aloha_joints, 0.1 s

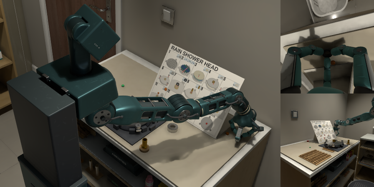R joints 21 65 27 -17 -56 -154, 681 -261 29, 0 0 -100, -73 68 0, 22, tips 0 -20 137, 17 10 136, -16 9 137. Torso joints 557. Base. Camera -505 -732 1171, 58 54 -61, 69 -72 3
[0.371, 1.143, 0.479, -0.289, -0.980, -2.679, 0.15, 0.000, -0.020, 0.137, 0.017, 0.010, 0.136, -0.016, 0.009, 0.137, 0.557, 0.000, 0.000, 0.000]

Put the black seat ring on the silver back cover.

[0.402, 1.152, 0.514, -0.260, -1.014, -2.729, 0.05, 0.000, -0.016, 0.135, 0.013, 0.007, 0.133, -0.010, 0.006, 0.133, 0.557, 0.000, 0.000, 0.000]
